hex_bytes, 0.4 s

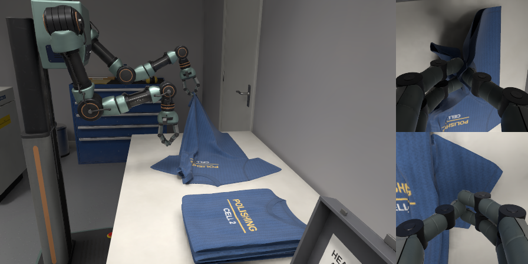R -125 437 1201, 0 100 0, -100 0 2, 0, tips 0 -4 144, 12 3 146, -12 4 146. L -22 287 1606, 29 96 5, 96 -29 -3, 0, tips 0 8 146, 12 -6 146, -12 -5 147. Base. Camera 559, 1 31 95, 100 -2 0

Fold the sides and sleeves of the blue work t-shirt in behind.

83E8408AB7FD80180E8E080063A8228009C58158009AF815800800800800800800FFF800800800800800800800800800800800800
